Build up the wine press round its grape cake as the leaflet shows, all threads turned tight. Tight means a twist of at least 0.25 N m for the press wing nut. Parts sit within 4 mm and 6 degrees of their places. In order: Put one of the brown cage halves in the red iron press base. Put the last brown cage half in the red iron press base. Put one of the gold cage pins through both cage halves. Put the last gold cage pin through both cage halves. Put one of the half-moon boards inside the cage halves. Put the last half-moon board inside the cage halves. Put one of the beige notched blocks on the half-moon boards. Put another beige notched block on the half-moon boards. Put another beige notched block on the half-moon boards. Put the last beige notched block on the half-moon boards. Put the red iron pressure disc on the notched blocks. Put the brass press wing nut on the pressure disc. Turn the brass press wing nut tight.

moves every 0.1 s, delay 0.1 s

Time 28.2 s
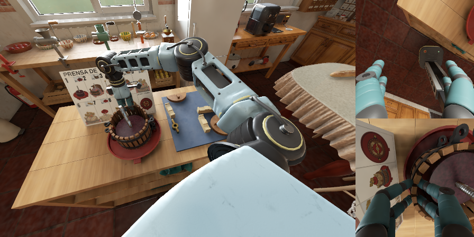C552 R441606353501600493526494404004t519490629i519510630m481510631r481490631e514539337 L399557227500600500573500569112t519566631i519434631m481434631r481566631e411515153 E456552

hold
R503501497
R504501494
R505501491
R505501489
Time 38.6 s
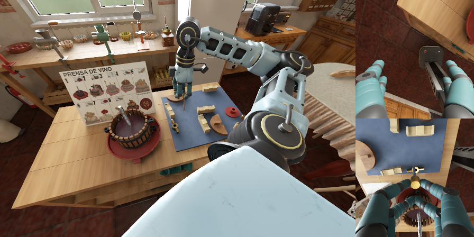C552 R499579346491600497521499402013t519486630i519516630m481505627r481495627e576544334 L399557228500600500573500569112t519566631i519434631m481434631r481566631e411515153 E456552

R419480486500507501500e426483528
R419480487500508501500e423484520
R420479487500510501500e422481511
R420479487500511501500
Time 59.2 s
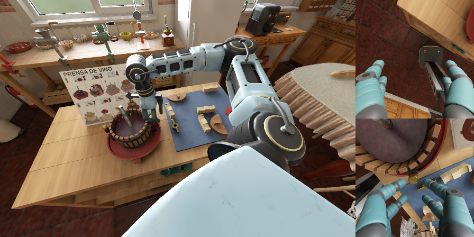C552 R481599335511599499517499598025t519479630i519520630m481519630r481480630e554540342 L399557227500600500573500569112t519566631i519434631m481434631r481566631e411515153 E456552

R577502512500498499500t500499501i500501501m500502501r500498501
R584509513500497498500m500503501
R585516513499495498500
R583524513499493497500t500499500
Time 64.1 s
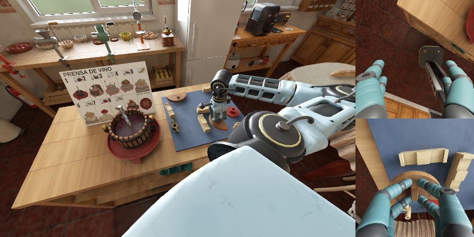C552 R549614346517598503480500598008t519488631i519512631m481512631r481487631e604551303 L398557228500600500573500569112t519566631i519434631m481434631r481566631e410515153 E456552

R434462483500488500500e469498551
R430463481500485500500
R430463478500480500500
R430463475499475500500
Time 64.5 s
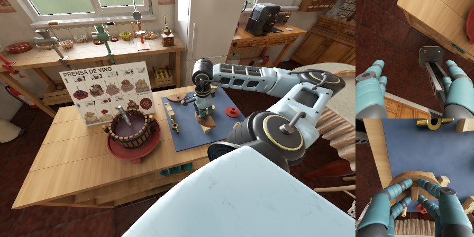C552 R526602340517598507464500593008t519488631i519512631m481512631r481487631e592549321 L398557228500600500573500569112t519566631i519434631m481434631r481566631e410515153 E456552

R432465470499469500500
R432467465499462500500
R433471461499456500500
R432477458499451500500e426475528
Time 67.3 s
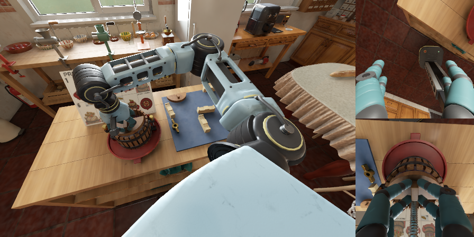C552 R451593317494598517404499471008t518488631i519512631m481512631r481487631e524538340 L399557227500600500573500569112t519566631i519434631m481434631r481566631e411515153 E456552

R501511501
R501514500
R501516499
R502517499
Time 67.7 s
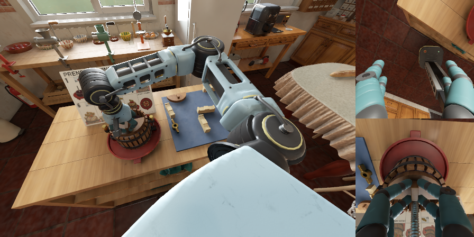C552 R451597318494598517404499471008t518488631i519512631m481512631r481487631e524540340 L399557227500600500573500569112t519566631i519434631m481434631r481566631e411515153 E456552

R502516499
R502513500
R501509500
hold
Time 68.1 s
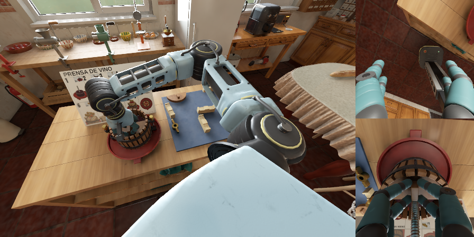C552 R451603318494598517404499471008t518488631i519512631m481512631r481487631e523542341 L399557227500600500573500569112t519566631i519434631m481434631r481566631e411515153 E456552

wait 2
Rt500509496i500485493m500486494r500514493
Rt500503499i500495498m500495498r500505498
Rt500499500i500501500m500501500r500499500
Rt500497500i500503500m500503500r500497500
Rt500495500i500504500m500504500r500496500
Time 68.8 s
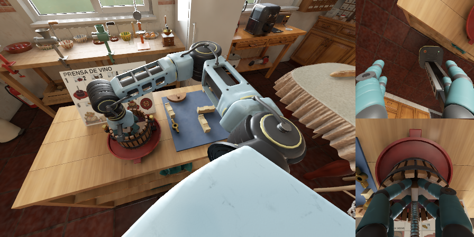C552 R451603318494598517404499471011t518487631i519514631m481513631r481486631e523542341 L399557227500600500573500569112t519566631i519434631m481434631r481566631e411515153 E456552

hold
Rt500498500i500503500r500499500
Rt500499500
R502495500
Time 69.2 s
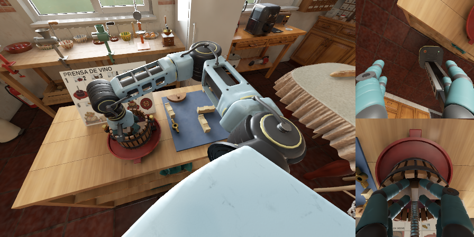C552 R451603318494598517404499471018t518483631i519517631m481517631r481483631e523542341 L399557227500600500573500569112t519566631i519434631m481434631r481566631e411515153 E456552

R502487499500501500500
R508479497500509500500t500497500i500503500m500504500r500497500
R519475492500522500500i500503500
R530477490500538500500r500497500
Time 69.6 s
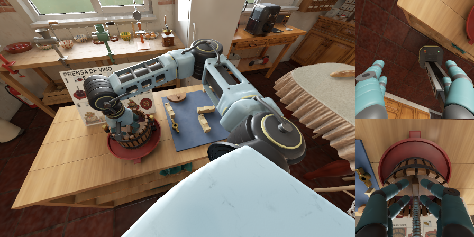C552 R453598317495598517402499480023t518480631i519520631m481519631r481481631e525540341 L399557227500600500573500569112t519566631i519434631m481434631r481566631e411515153 E456552

R539482492500551500500
R541487497500559500500e518492503
R540491505500561499500t500499500e520495503
R536494513499561499500e524496503
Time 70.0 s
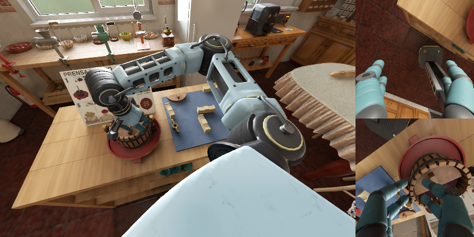C552 R466593315506598517409498541025t518479631i519521631m481521631r481479631e530537342 L399557227500600500573500569112t519566631i519434631m481434631r481566631e411515153 E456552

R534497522499562499500
R531499531499564499500
R529500539500565499500
R527501546500565499500
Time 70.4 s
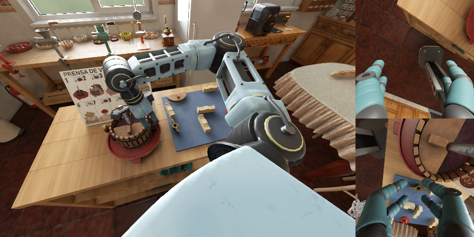C552 R476592325516598507462500592026t518479631i519521631m481521631r481479631e541538343 L399557227500600500573500569112t519566631i519434631m481434631r481566631e411515153 E456552

R525502551500565499500
R523504555500565499500e528503498
R522506559501566499500
R521508562501566499500
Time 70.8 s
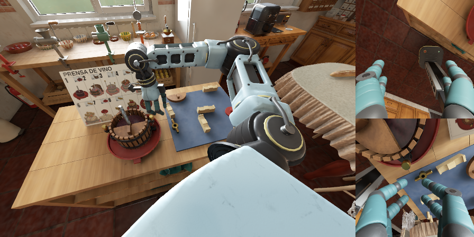C552 R484593342517598493538500593026t518479631i519521631m481521631r481479631e551540342 L399556227500600500573500569112t519566631i519434631m481434631r481566631e411515153 E456552

R520509564501565500500
R520511565501565500500
R520514565501565500500
R519517564502565499500
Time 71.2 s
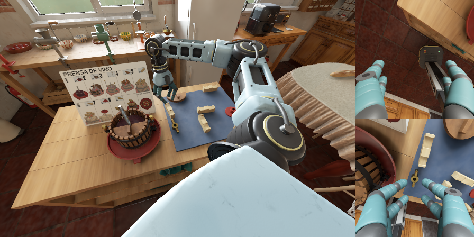C552 R490596362509598483588500548026t518479631i519521631m481521631r481479631e556542341 L399556227500600500573500569112t519566631i519434631m481434631r481566631e411515153 E456552

R519521562502565499500
R518523558502565499500e496506501
R517525552502565500500e497505501
R515525545502565500500
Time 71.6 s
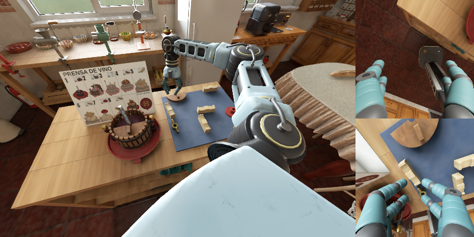C552 R497604384494598481593498463026t518479631i519521631m481521631r481479631e555545342 L399556227500600500573500569112t519566631i519434631m481434631r481566631e411515153 E456552

R513524538502565500500
R511521531502565499500
R509518524502565499500
R507515518502565499500
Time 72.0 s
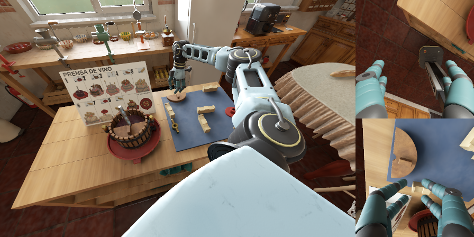C552 R501612396485598491541498409026t518479631i519521631m481521631r481479631e556548341 L399557227500600500573500569112t519566631i519434631m481434631r481566631e411515153 E456552

R506513514502566500500
R505512511501565500500
R504510508501563500500
R503509506501558500500
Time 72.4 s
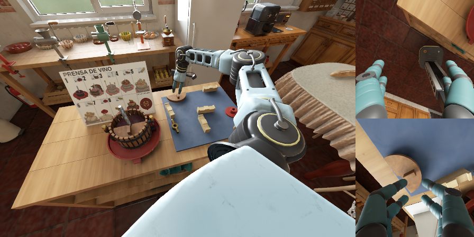C552 R502617402484599505466499406026t518479631i519521631m481521631r481479631e560549341 L399557227500600500573500569112t519566631i519434631m481434631r481566631e411515153 E456552

R502508504501553500500e499497500 Le500499501
R502507504500548500500
R502508503500544500500
R501508502500538500500
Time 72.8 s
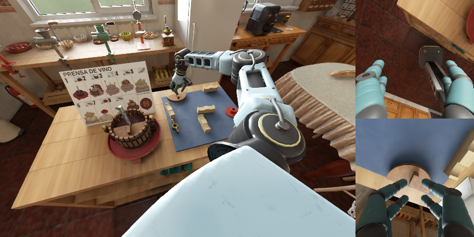C552 R503620404490599514419500441026t518479631i519521631m481521631r481479631e559548341 L399557227500600500573500569112t519566631i519434631m481434631r481566631e411515153 E456552

R501510500500531500500
R501508500500521500500
R501505499
hold
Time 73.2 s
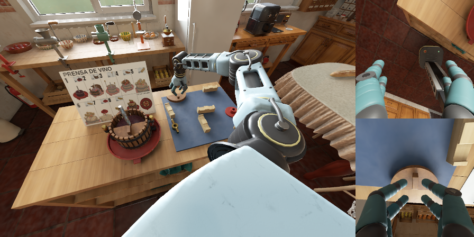C552 R504623404494599516406500467026t518479631i519521631m481521631r481479631e558549341 L399557227500600500573500569112t519566631i519434631m481434631r481566631e411515153 E456552

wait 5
R500499498
hold
hold
R500499499
hold
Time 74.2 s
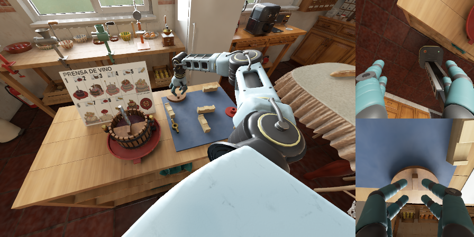C552 R503623404494599516405500468026t518479631i519521631m481521631r481479631e558549341 L399556227500600500573500569112t519566631i519434631m481434631r481566631e411515153 E456552

hold
R500506499
R500514499501501500500t500504500i500495500m500495500r500504500
R500519499
R500520499t500504500i500495500m500495500r500504500
R500515499t500504500i500495500m500495500r500504500
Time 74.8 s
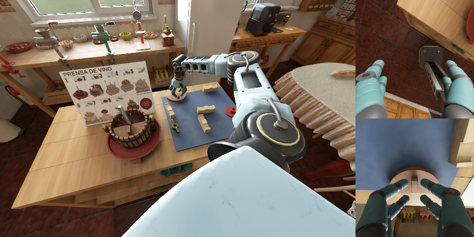C552 R503627404495599516405500468020t518482631i519518631m481518631r481482631e557550341 L399556227500600500573500569112t519566631i519434631m481434631r481566631e411515153 E456552

R500508499t500504500i500495500m500495500r500504500
Rt500504500i500495500m500495500r500504500
Rt500499500i500497500m500495500r500504500
R501500499t500503499i500493497m500493497r500506498
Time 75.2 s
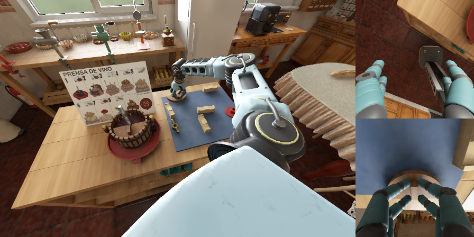C552 R503631404495598517405500468011t518485631i519513632m481513632r481485631e556551342 L399557227500600500573500569112t519566631i519434631m481434631r481566631e411515153 E456552

Rt500509497i500487494m500487494r500513495
R501499499t500513495i500481491m500481491r500519491
R501496499i500482491m500482491
R500489499
R500482499
R500480499
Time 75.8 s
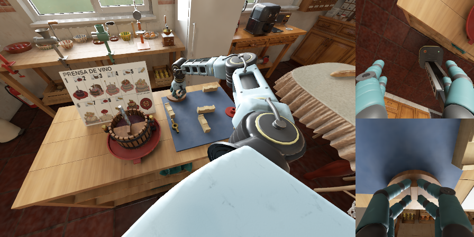C552 R503628404494598517405500468008t519487630i519511631m481511631r481487631e556550341 L399556227500600500573500569112t519566631i519434631m481434631r481566631e411515153 E456552

R501481499
R501487499
hold
hold
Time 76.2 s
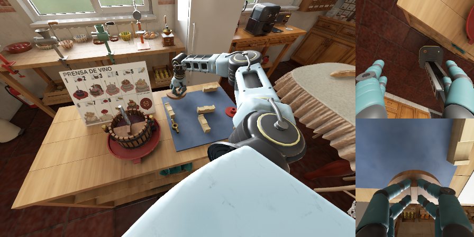C552 R503624404494598517405500468008t519487630i519511631m481511631r481487631e558549341 L399556227500600500573500569112t519566631i519434631m481434631r481566631e411515153 E456552

hold
R498491497500496500500
R496484493500489500500
R491477485500476500500
R486475476500462500500
